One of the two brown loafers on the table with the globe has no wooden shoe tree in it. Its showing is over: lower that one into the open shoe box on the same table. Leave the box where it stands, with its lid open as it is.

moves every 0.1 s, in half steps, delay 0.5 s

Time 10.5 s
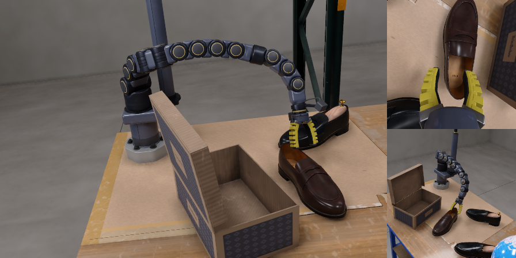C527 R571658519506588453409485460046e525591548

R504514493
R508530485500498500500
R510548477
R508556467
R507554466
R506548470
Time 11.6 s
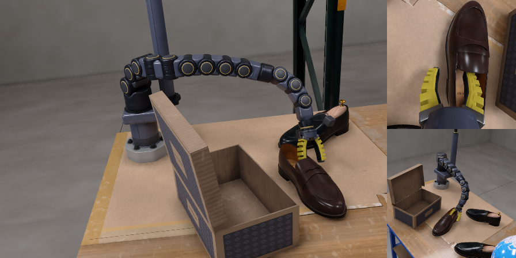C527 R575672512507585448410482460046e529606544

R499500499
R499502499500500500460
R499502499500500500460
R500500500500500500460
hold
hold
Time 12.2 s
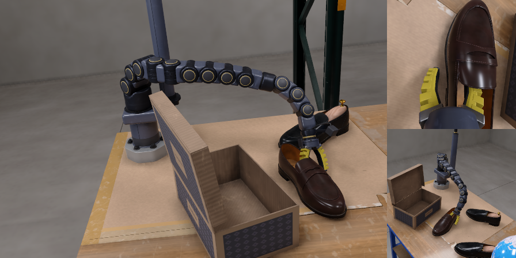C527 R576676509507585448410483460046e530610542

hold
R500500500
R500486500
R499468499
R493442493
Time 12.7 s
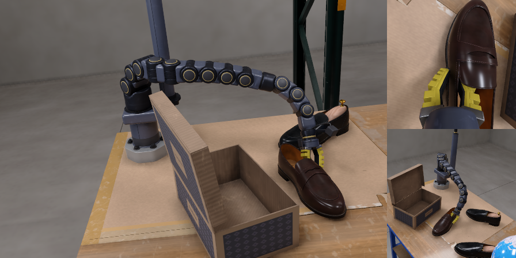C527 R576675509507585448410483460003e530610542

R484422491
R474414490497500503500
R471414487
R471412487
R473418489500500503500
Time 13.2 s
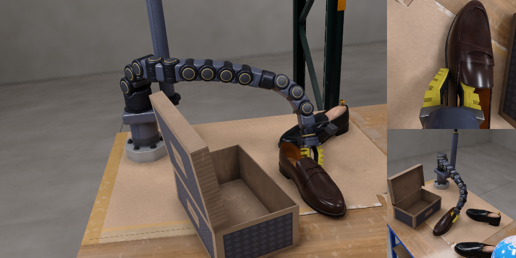C527 R575669508507586449410483460005e529604541

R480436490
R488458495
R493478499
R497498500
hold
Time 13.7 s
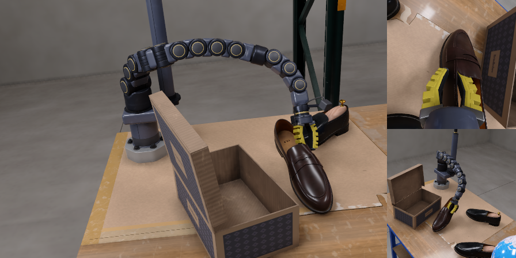C527 R568649505506585448410482460013e523582543

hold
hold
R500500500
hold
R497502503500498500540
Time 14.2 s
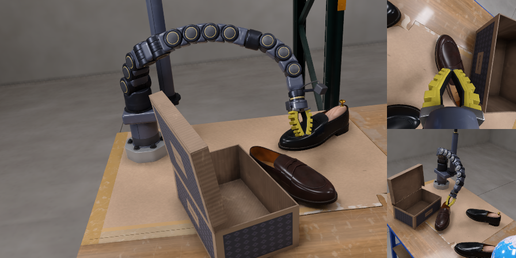C527 R565641504505585448411481460000e521577544

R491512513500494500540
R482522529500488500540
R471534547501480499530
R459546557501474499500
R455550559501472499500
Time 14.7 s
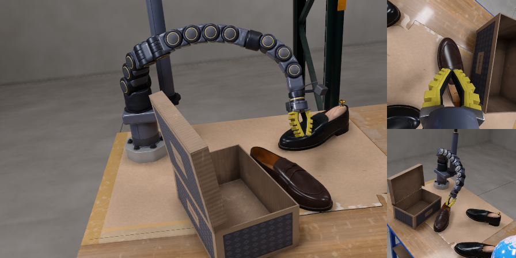C527 R565642504505585448411481460000e521577545

R458548559501472499500
R464536549500478500500
R475526534500484500500
R487516518501490499500
R496506507
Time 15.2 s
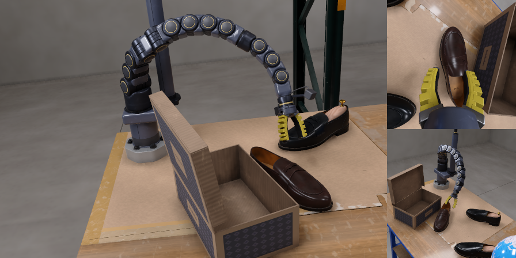C527 R558650515515585450419482445046e518576560

hold
hold
R502514491
R505530483499502501500
R510548474
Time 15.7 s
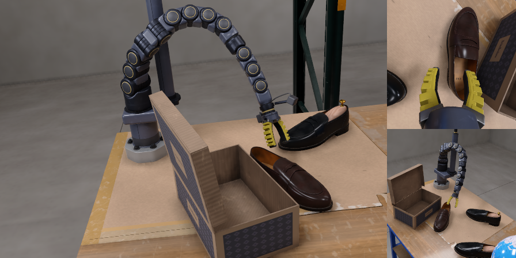C527 R551658524524585453428483433046e517577568

R515556468
R515554468
R514548472e500546446
R514536475e505532453
R510528480e505524464
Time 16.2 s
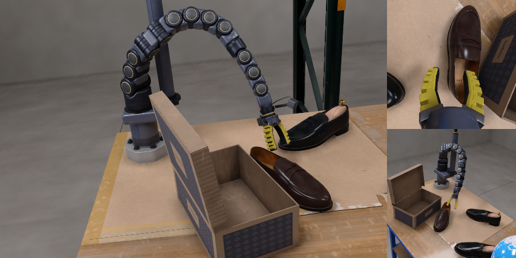C527 R552662522522585453428482433046e518583565

R508512488
hold
hold
hold
R500500500500500500460
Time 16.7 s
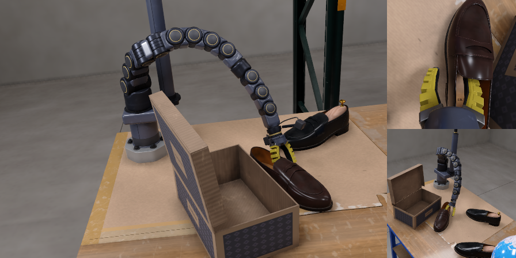C527 R556675514522585453428482433046e518594552

R500500500500500500460
R500500500500500500461
hold
hold
hold
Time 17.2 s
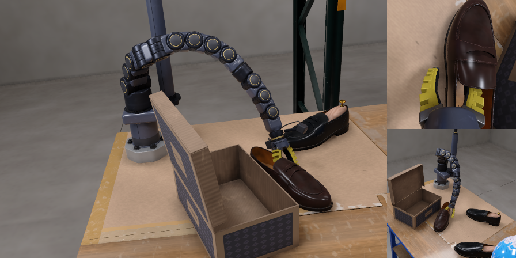C527 R556676513523585453428483433039e518595551

R499500499
R500488500
R500470500e512468514
R503446500499500501500e515446519
R501424501
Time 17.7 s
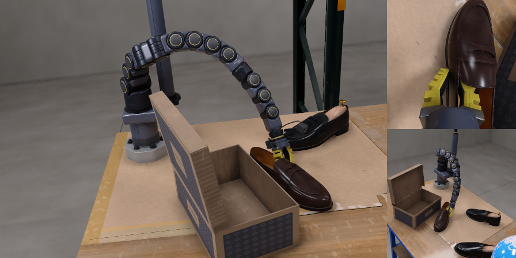C527 R556676514523585453428483433002e518594551

R503410503
R500410503497500503500
R501412501
R501420501
R500438500
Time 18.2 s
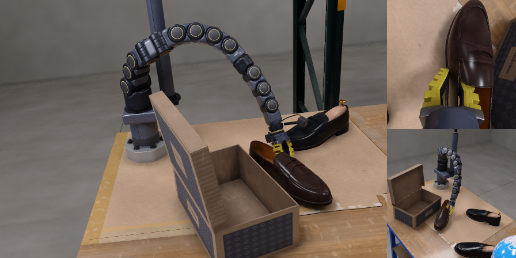C527 R556665513522586453428483433002e520584554

R500456500496500502500
R500478500
hold
R500498500500500500500
hold
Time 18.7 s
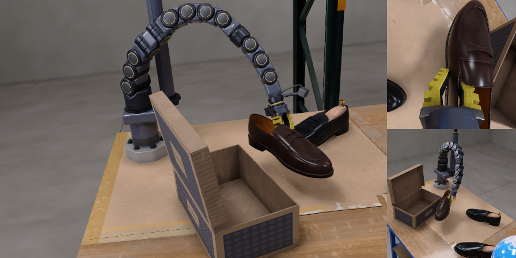C527 R556643514521586453428481433002e517566556

hold
R487496491497502500500
R471492479497506500500
R450490463499512501500
R432488450499516501500
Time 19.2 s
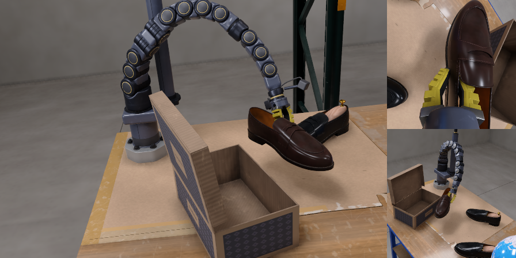C527 R556642514521586453428481433002e516565556

R421486442499518501500
R418486439497518503500
R415488439500518503500
R418486439499518501500
R416490438499518501500
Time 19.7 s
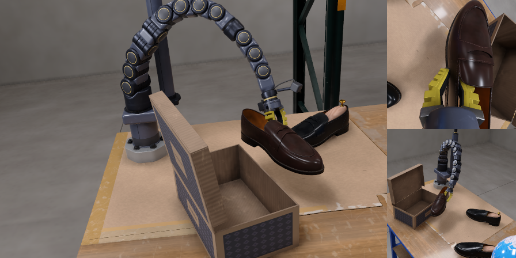C527 R546640506517585451423480439002e512562553

R419500440499518501500
R428522449499516501500
R441544458499514501500
R463564472499510501500
R481576488
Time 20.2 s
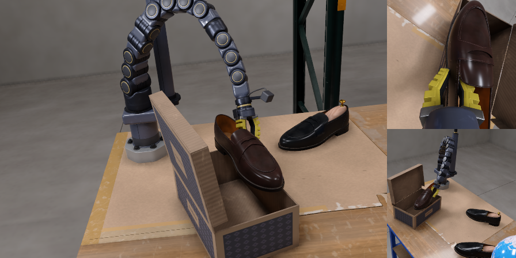C527 R523638489508585449414479453002e502557541

R494576497
R497572500
R500564500
R501558501
R500552500
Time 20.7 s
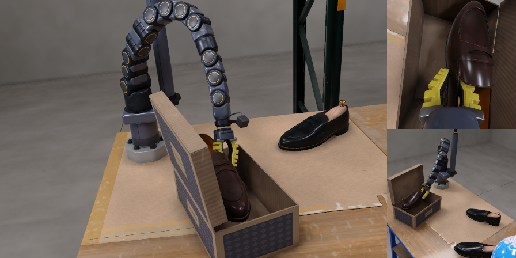C527 R510651479502585448410479463002e501568532

R500544500
R499536501
R499524501
R500512500
hold
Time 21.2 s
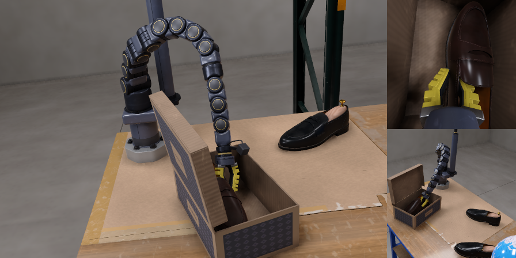C527 R510669479502585448410479462002e505585531

R500504500501500501500
hold
hold
R500506500501500501538
hold
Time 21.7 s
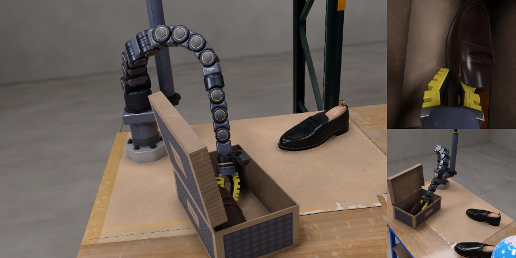C527 R510675479502585448410479463003e505590531

hold
hold
R500500500
hold
R500498503
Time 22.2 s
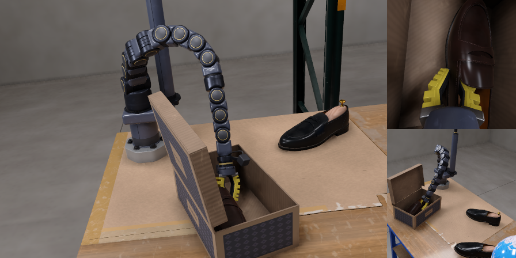C527 R510676479501586448410479463035e505591530

R498494511
R495486520
R496470526507502504500
R497458527516504506500
R500448530520504507500
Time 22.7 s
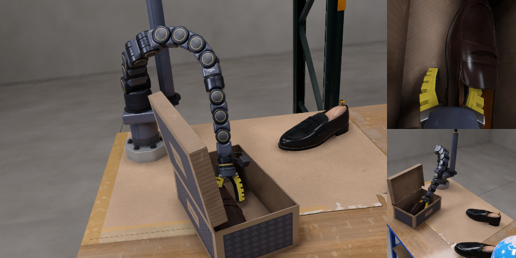C527 R510675480501586448410479463046e505591530

R503438530523504510500
R504424525522504509500e472418486
R507414517519504506500
R508408510516504506500
R507408504513504506500
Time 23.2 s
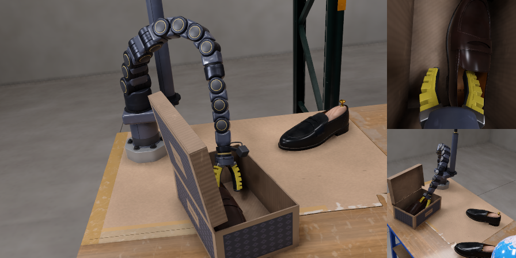C527 R509667486497590457410479463046e505578530

R507412504510502507500
R509416502509502505500
R506436503507502504500
R504460501506502503500
R501482501
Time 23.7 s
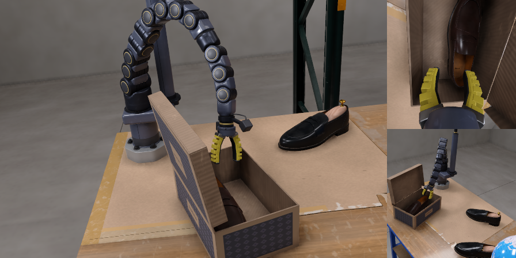C527 R510643490490596472410479462046e496557528

R500496500
hold
hold
hold
hold
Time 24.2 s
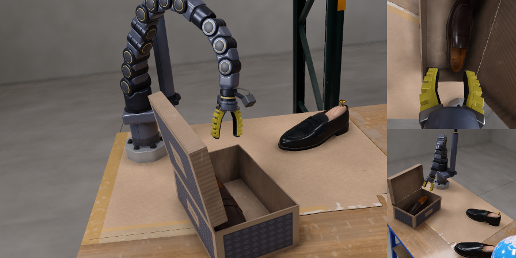C527 R512628491487597478410479462046e492548528

hold
hold
hold
hold
hold
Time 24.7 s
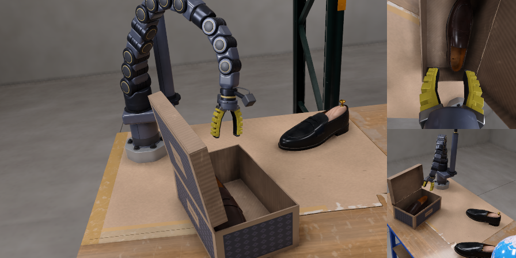C527 R512628491486597478410479462046e492548528

hold
hold
hold
hold
hold
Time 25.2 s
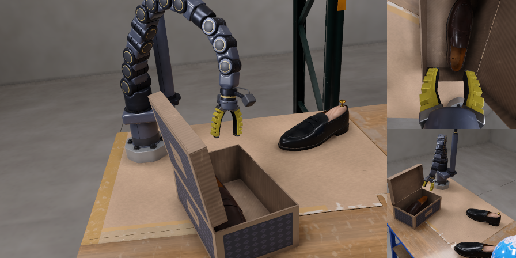C527 R512629491486597478410479463046e492548528

done
